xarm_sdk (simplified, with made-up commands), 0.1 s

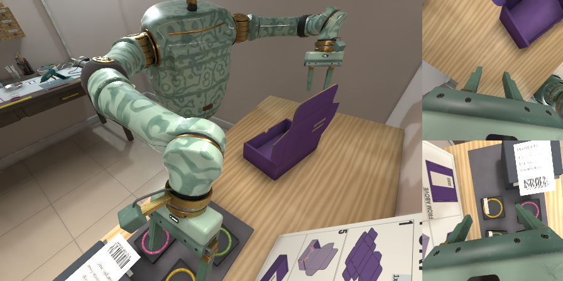R 676 -453 108, 10 -40 -91, -96 -28 2, 96. L 522 246 149, 19 -22 -96, -79 -62 -1, 45. Base. Camera 830 -464 475, -64 44 -63, 61 79 -7
right.set_servo_cartesian([675.6, -452.5, 108.0, 178.8, -24.3, -73.0])
right.set_gripper_position(738)
left.set_servo_cartesian([521.6, 245.7, 149.1, -179.4, -16.9, -51.9])
left.set_gripper_position(351)
base.move(0.0, 0.0, 0.0)

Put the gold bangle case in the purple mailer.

right.set_servo_cartesian([682.2, -466.9, 75.1, 179.7, -25.9, -77.9])
left.set_servo_cartesian([521.6, 245.8, 148.6, -179.5, -16.9, -51.9])
base.move(0.0, 0.1, 0.0)
